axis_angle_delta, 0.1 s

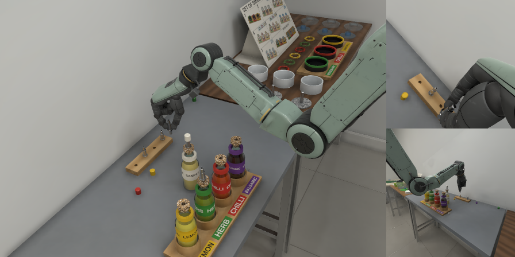R 678 76 146, 2 0 -100, 90 44 2, 0, tips 19 42 148, 22 68 150, 8 52 78, -13 50 70. Base. Camera -27 702 810, 56 -58 -59, -75 -66 -6

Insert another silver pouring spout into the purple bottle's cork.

position: -4.1 -0.7 2.8; rotation: -0.11 0.89 0.45 1.1; thumb: 0.2 1.1 -0.3; index: 0.2 -1.2 -0.4; middle: 0.0 0.1 -0.1; ring: 0.0 0.0 -0.1
base: 0.0 0.0 0.0
